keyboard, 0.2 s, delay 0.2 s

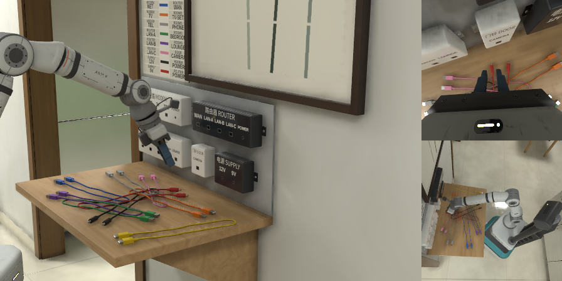R -121 467 1716, 39 91 15, 37 0 -93, 20. Base. Camera 564, 0 23 97, 100 0 0

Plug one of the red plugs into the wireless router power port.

> a1 f8
